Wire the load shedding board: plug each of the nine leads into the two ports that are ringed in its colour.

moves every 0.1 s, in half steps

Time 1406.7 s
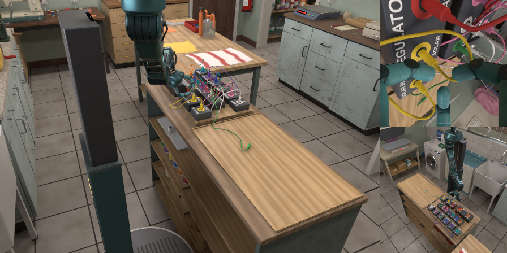C532 R505679610578563501563422500025t500479637i518510636m482510637e469628544

R472444500
R470438499
R481458499
R494486500
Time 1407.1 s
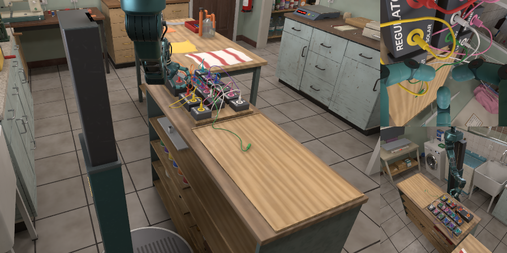C532 R500669610578563501563422500025t500479637i518510636m482510637e467628544

hold
hold
hold
R500474500509506493500
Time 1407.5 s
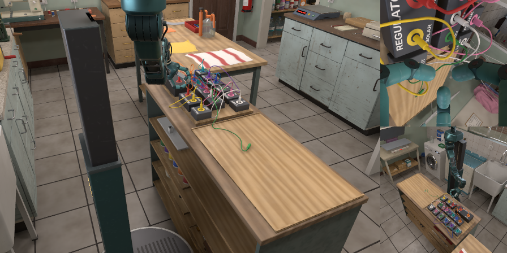C532 R500669610578563501563422499025t500479637i518510636m482510637e466628544

R500446500518514488500
R498426499528518485500
R499418497532520485500
R499428497527518487500
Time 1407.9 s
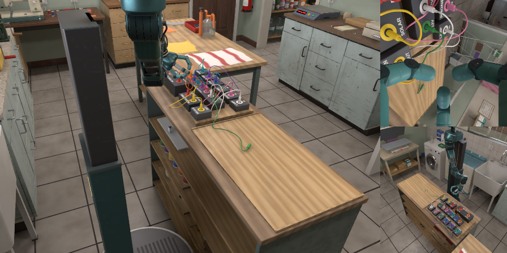C532 R500652610584554502552419474025t500479637i518510636m482510637e464629542

R500446500520512493500
R502470501510508496500
hold
R499500502500500500500
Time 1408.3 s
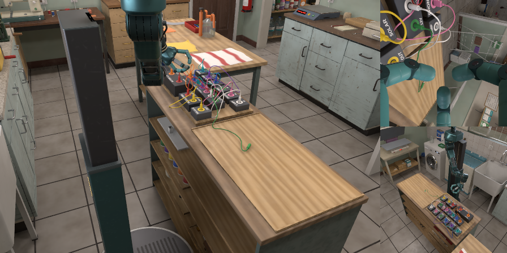C532 R500647610586551501549419467025t500479637i518510636m482510637e463629543

hold
hold
R501500498 B499500501
B493500501
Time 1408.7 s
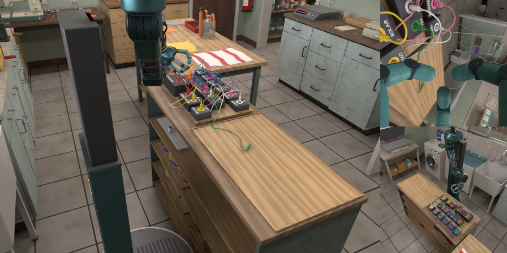C532 R500647610586552502549420467025t500479637i518510636m482510637e463629543

B480500500
B466500500
B455500500
B446500500
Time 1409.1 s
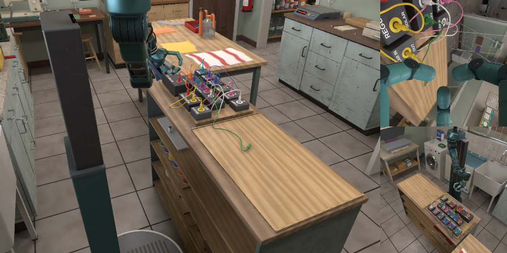C532 R489648605585552502550420467025t500479637i518510636m482510637e451629537

B440500499
B439500499
B442500499
B448500500
